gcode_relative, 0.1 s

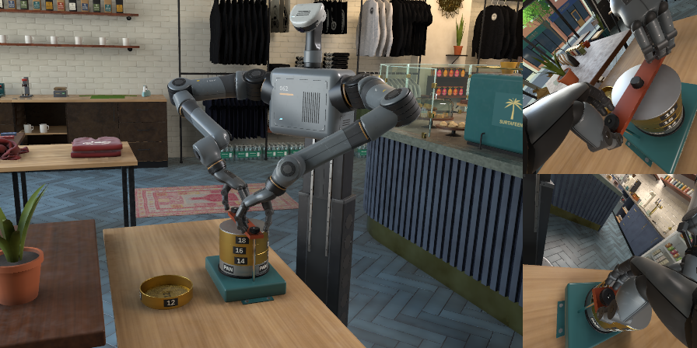R 387 -81 225, 1 0 -100, -27 96 0, 46, tips 17 16 124, 26 78 125, 6 78 124, -15 78 121. L 505 90 225, -2 0 -100, -44 90 1, 46, tips 17 -15 123, 26 -77 125, 6 -78 125, -15 -78 121. Base. Camera 1702 960 746, -79 -56 -23, -58 81 2

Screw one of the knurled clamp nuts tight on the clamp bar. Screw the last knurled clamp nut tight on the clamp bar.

T1 G91 G1 X0.0 Y0.0 Z0.0 A0.0 B0.0 C0.0 S46.0
T2 G91 G1 X0.0 Y0.0 Z0.0 A0.0 B0.0 C0.0 S45.9
